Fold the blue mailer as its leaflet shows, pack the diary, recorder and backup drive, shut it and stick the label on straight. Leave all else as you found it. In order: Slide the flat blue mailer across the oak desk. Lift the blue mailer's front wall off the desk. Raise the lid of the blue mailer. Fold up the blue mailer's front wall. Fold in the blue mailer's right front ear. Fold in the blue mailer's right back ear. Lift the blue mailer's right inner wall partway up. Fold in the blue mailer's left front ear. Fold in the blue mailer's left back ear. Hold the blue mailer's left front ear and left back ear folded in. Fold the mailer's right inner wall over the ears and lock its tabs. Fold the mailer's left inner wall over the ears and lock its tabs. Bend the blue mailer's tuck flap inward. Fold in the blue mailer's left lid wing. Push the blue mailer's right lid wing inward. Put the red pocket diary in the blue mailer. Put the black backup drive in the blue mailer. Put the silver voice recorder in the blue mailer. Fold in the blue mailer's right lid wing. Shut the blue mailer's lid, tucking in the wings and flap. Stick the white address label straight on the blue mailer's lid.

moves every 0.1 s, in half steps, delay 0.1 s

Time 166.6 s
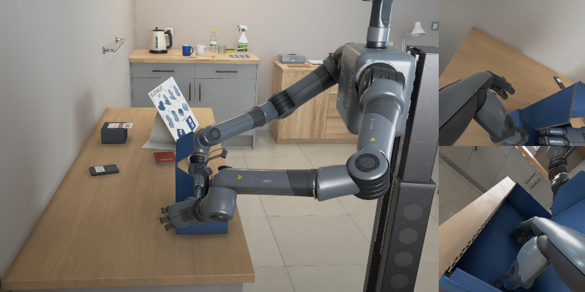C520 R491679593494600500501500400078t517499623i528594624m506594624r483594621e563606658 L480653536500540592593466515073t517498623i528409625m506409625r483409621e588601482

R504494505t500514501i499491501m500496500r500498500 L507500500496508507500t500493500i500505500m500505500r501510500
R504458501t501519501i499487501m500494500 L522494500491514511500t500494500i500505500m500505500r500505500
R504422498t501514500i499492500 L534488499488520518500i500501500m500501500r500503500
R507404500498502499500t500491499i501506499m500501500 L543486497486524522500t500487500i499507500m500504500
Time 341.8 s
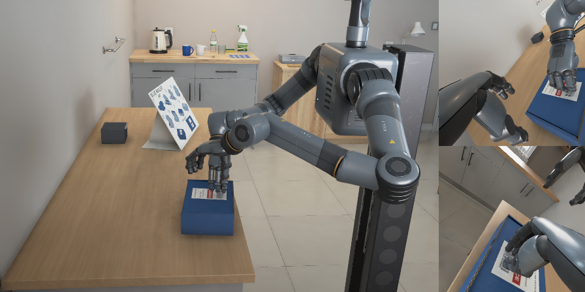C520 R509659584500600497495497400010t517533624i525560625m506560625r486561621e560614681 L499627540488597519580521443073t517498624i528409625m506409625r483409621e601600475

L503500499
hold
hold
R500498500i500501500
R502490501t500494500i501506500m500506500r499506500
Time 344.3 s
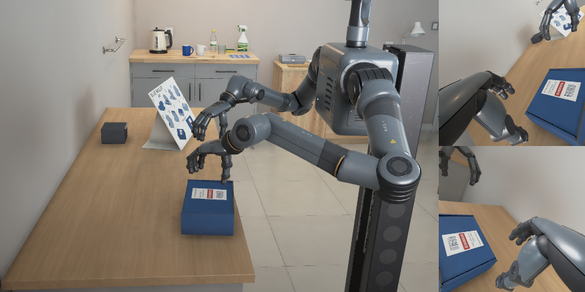C520 R499628620488597481419479445072t516502624i528591625m506591625r483591621e589613699 L499627540488597519580521443073t517498624i528409625m506409625r483409621e602600475

hold
hold
hold
hold
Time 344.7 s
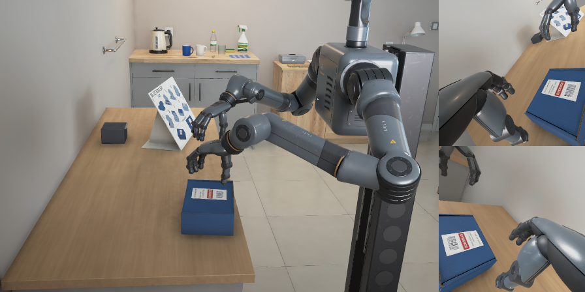C520 R499628620488597481419479445072t516502624i528591625m506591625r483591621e589613699 L499627540488597519580521443073t517498624i528409625m506409625r483409621e602600475

hold
hold
hold
hold
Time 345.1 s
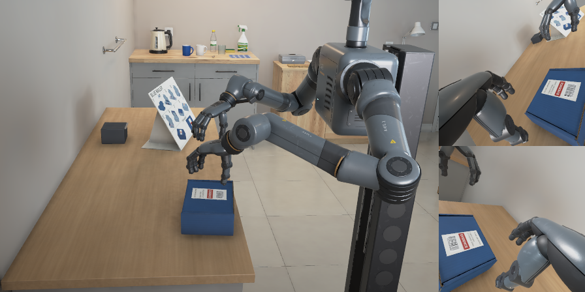C520 R499628620488597481419479445072t516502624i528591625m506591625r483591621e589613699 L499627540488597519580521443073t517498624i528409625m506409625r483409621e602600475

done
